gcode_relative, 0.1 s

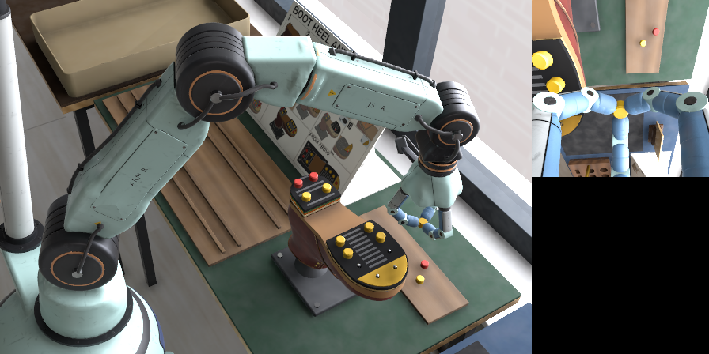R 488 -217 1045, 2 0 -100, 83 -56 1, 11, tips 0 -13 132, 12 6 131, -12 7 131. Base. Camera -129 -738 1947, 35 60 -72, 86 -50 1

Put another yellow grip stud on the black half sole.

G91 G1 X-21.1 Y-1.0 Z-0.5 A0.0 B0.0 C1.5 S0.0
